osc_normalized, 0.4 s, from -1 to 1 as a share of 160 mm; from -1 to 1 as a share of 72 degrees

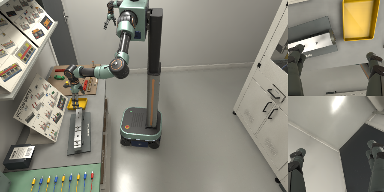R 429 -630 209, 16 -6 -98, 60 80 5, 126, tips 0 -75 146, 12 74 147, -12 74 147. L 378 502 139, 0 0 -100, 0 -100 0, 126, tips 0 75 145, 12 -74 147, -12 -74 147. Base. Camera -165 1427 1046, 7 -74 -66, -99 -11 1

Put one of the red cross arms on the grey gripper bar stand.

[-0.203, -0.009, -0.395, 0.041, 0.064, -0.085, -1.00, 0.000, 0.000, 0.000, 0.000, 0.000, 0.000, 0.000, 0.000, 0.000, 0.000, 0.000, 0.000, 0.000, 0.000, 0.000, -1.00, 0.000, 0.000, 0.000, 0.000, 0.000, 0.000, 0.000, 0.000, 0.000, 0.000, 0.000, 0.000]
